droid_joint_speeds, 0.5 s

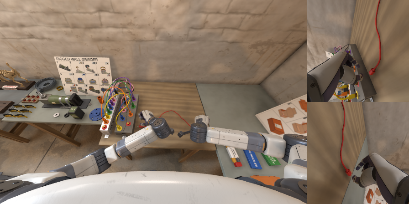R joints 40 56 -86 125 -3 -101 64, 411 -322 47, 0 -64 -77, 100 -4 3, 10, tips 15 29 124, 15 65 125, 7 43 74, -10 40 66, -22 39 59. L joints 21 7 -63 106 -35 -113 30, 435 74 65, 5 64 -76, -100 4 -3, 10, tips 15 -29 124, 15 -65 125, 7 -44 74, -10 -40 66, -21 -39 59. Torso joints 810. Base. Head 0 52. Camera 126 0 655, 62 0 -78, 0 -100 0

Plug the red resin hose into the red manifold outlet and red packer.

[-0.01, -0.01, 0.00, -0.02, -0.01, 0.01, 0.00, 0.89, 0.000, 0.000, 0.000, 0.000, 0.000, 0.000, 0.000, 0.000, 0.000, 0.000, 0.000, 0.000, 0.000, 0.000, 0.000, -0.06, 0.01, -0.02, -0.05, -0.01, 0.05, 0.06, 0.90, 0.000, 0.000, 0.000, 0.000, 0.000, 0.000, 0.000, 0.000, 0.000, 0.000, 0.000, 0.000, 0.000, 0.000, 0.000, 0.000, 0.000, 0.000, 0.000, 0.00, 0.00]
